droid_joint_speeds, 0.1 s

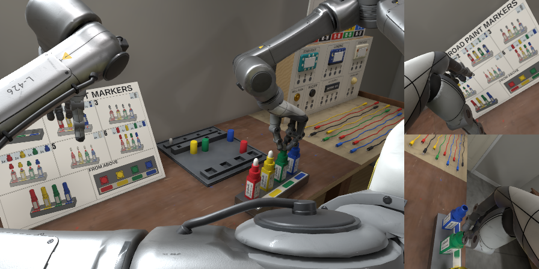R joints 109 57 -115 109 -76 98 -9, 474 -263 147, -4 -3 -100, -33 -94 4, 3, tips 17 40 134, 26 59 135, 7 60 135, -11 47 60. L joints 64 61 -39 123 61 -98 65, 635 228 274, 0 0 -100, -100 0 0, 104, tips 9 10 133, 25 -112 135, 7 -113 135, -11 -113 131. Torso joints 690. Base. Camera 41 371 530, 70 -56 -44, -61 -79 3

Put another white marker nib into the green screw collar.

[0.00, 0.00, 0.00, 0.00, 0.00, 0.00, 0.00, 0.96, 0.000, 0.000, 0.000, 0.000, 0.000, 0.000, -0.001, 0.012, 0.000, 0.000, 0.000, 0.000, 0.00, 0.00, 0.00, 0.00, 0.00, 0.00, 0.00, 0.00, 0.000, 0.000, 0.000, 0.000, 0.000, 0.000, 0.000, 0.000, 0.000, 0.000, 0.000, 0.000, 0.000, 0.000, 0.000, 0.00]
